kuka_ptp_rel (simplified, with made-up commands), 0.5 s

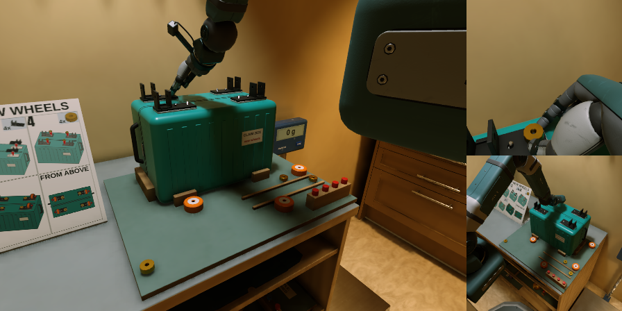R joints 5 53 100 -26 57, 731 -22 265, 48 46 -74, 69 -73 -1, 7, tips 13 32 123, 15 62 125, 7 45 63. Torso joints 853. Base. Camera 57 334 399, 69 -60 -41, -65 -76 1

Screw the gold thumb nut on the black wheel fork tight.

PTP_REL {A1 0.02, A2 -0.08, A3 0.14, A4 -0.27, A5 -0.13}
GRIP(17.7)
SET_thumb({thumb_x -8.0, thumb_y -26.0, thumb_z 6.0})
SET_index({index_x -2.3, index_y 26.4, index_z 7.2})
SET_middle({middle_x 0.0, middle_y -1.1, middle_z 5.0})
SET_base({forward 0.1, left 0.0, turn_left 0.05})
